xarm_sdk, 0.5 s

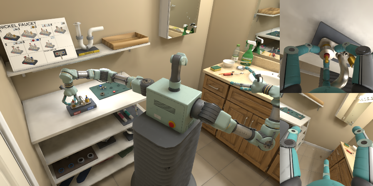R 397 -249 293, 29 95 -9, 95 -30 -4, 142, tips 0 -82 147, 71 41 147, -71 41 147. L -289 643 66, 0 0 -100, 72 69 0, 39, tips 0 31 133, 23 -13 132, -22 -12 133. Base. Camera -793 -466 861, 63 56 -54, 66 -75 -1
right.set_servo_cartesian([397.5, -249.3, 293.4, -157.6, -84.5, 50.5])
right.set_gripper_position(850)
right.move_thumb(0.0, -81.8, 146.7)
right.move_index(70.7, 40.8, 146.7)
right.move_middle(-70.7, 40.8, 146.7)
left.set_servo_cartesian([-288.9, 643.2, 66.0, -179.8, 0.0, 133.8])
left.set_gripper_position(234)
left.move_thumb(0.0, 30.9, 132.7)
left.move_index(22.9, -13.5, 132.5)
left.move_middle(-21.7, -12.5, 132.6)
base.move(0.0, 0.0, 0.0)

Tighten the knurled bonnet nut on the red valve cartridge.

right.set_servo_cartesian([397.5, -249.4, 293.4, -157.8, -84.5, 50.7])
left.set_servo_cartesian([-288.9, 643.2, 66.0, -179.9, 0.1, 117.4])
left.set_gripper_position(194)
left.move_thumb(0.0, 25.4, 133.0)
left.move_index(22.0, -12.0, 132.7)
left.move_middle(-20.3, -11.0, 132.8)
